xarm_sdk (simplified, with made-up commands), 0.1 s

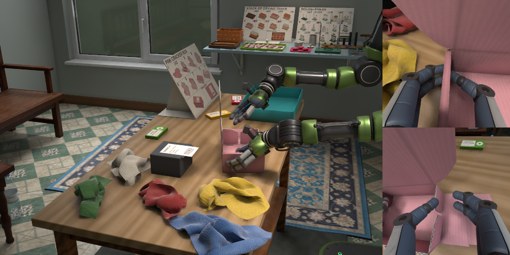R 591 -65 882, 69 26 -67, 28 -96 -9, 27, tips 0 -23 145, 12 21 146, -12 21 146. L 576 179 816, 79 18 -59, 20 -98 -4, 3, tips 0 12 142, 12 -9 143, -12 -8 143. Base. Camera 410 1473 1466, 21 -91 -37, -98 -22 -2
right.set_servo_cartesian([590.8, -64.5, 881.8, -172.7, -47.2, 10.7])
right.set_gripper_position(180)
right.move_thumb(0.0, -23.1, 144.9)
right.move_index(11.5, 20.7, 146.5)
right.move_middle(-11.5, 20.8, 146.3)
left.set_servo_cartesian([576.5, 178.7, 815.9, -175.9, -53.9, 8.1])
left.set_gripper_position(22)
left.move_thumb(0.0, 12.2, 141.7)
left.move_index(11.5, -8.8, 143.4)
left.move_middle(-11.5, -7.6, 142.7)
base.move(0.0, 0.0, 0.0)

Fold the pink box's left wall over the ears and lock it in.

right.set_servo_cartesian([593.3, -114.9, 873.4, -167.5, -23.9, 10.5])
right.set_gripper_position(182)
right.move_thumb(0.0, -22.8, 145.0)
right.move_index(11.5, 21.2, 146.2)
right.move_middle(-11.5, 20.9, 146.3)
left.set_servo_cartesian([574.9, 177.4, 811.1, -175.8, -55.9, 7.5])
left.set_gripper_position(0)
left.move_thumb(0.0, -9.4, 129.2)
left.move_index(11.5, 8.5, 135.0)
left.move_middle(-11.5, 8.0, 136.0)
base.move(0.1, -0.1, 0.0)
